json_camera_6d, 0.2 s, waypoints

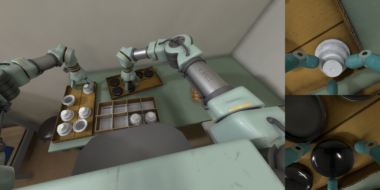R -87 -61 738, 0 58 81, 74 55 -39, 80, tips 0 -48 146, 42 24 146, -41 24 146. L -374 -58 706, 0 58 81, -19 -80 57, 45, tips 0 30 133, 26 -15 133, -26 -15 132. Base. Camera 591, 0 -58 -82
{"right": {"position": [-0.087, -0.061, 0.738], "rotation": [0.670, -0.604, 0.431, 0.742, 0.546, -0.389], "gripper": 0.080, "thumb": [0.000, -0.048, 0.146], "index": [0.042, 0.024, 0.146], "middle": [-0.041, 0.024, 0.146]}, "left": {"position": [-0.374, -0.058, 0.706], "rotation": [-0.982, 0.150, -0.113, -0.188, -0.800, 0.570], "gripper": 0.045, "thumb": [0.000, 0.030, 0.133], "index": [0.026, -0.015, 0.133], "middle": [-0.026, -0.015, 0.132]}, "base": [0.000, 0.000, 0.000]}

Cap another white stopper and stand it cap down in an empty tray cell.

{"right": {"position": [-0.087, -0.059, 0.741], "rotation": [0.670, -0.604, 0.431, 0.742, 0.547, -0.387], "gripper": 0.081, "thumb": [0.000, -0.048, 0.146], "index": [0.042, 0.024, 0.146], "middle": [-0.042, 0.025, 0.146]}, "left": {"position": [-0.374, -0.056, 0.709], "rotation": [-0.982, 0.155, -0.107, -0.189, -0.801, 0.568], "gripper": 0.045, "thumb": [0.000, 0.031, 0.133], "index": [0.026, -0.015, 0.133], "middle": [-0.027, -0.016, 0.132]}, "base": [0.000, 0.000, 0.000]}
